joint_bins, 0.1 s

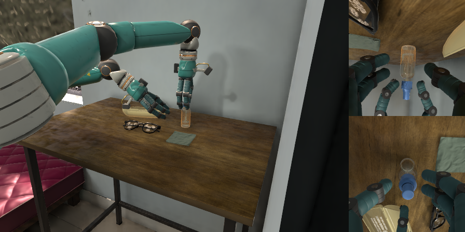R joints 140 5 109 56 80 95 -41, 674 -252 90, 0 0 -100, -99 -16 0, 41, tips 0 -29 146, 12 28 147, -12 28 147. L joints 105 29 -54 78 -111 49 91, 639 -186 60, 33 -74 -59, 91 41 -1, 48, tips 0 33 146, 12 -32 147, -12 -32 147. Torso joints 275. Camera -61 -568 323, 85 41 -34, 45 -89 3

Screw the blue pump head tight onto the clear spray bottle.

128 128 128 128 128 128 128 82 128 128 128 128 128 128 128 128 128 130 120 127 115 130 125 121 96 128 128 128 128 128 128 128 128 128 128
